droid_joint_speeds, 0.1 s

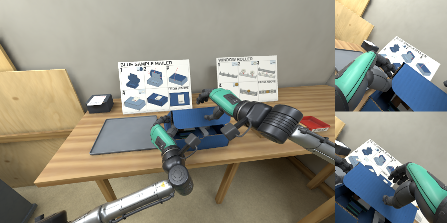R joints 57 57 -47 126 29 -40 45, 561 -83 181, 59 33 -74, 64 38 67, 44, tips 15 17 124, 21 76 126, 3 76 125, -13 76 122, -27 79 110. L joints 41 19 -63 113 -55 -91 143, 552 38 127, 96 -24 -16, -28 -91 -30, 6, tips 14 -35 124, 24 -58 126, 6 -54 125, -10 -43 56, -22 -42 51. Torso joints 222. Base. Head 5 24. Camera 159 8 423, 84 8 -54, 9 -100 -1

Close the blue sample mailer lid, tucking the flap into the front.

[-0.05, 0.03, 0.01, 0.04, -0.05, 0.01, 0.04, 0.54, 0.000, 0.000, 0.000, 0.000, 0.000, 0.000, 0.000, 0.000, 0.000, 0.000, 0.000, 0.000, 0.000, 0.000, 0.000, -0.02, 0.03, 0.00, 0.04, 0.00, -0.01, -0.01, 1.00, 0.019, 0.051, 0.021, 0.010, -0.052, 0.027, 0.000, 0.000, 0.000, 0.000, 0.000, 0.000, 0.000, 0.000, 0.000, 0.000, 0.000, 0.000, 0.00, 0.00, 0.00]
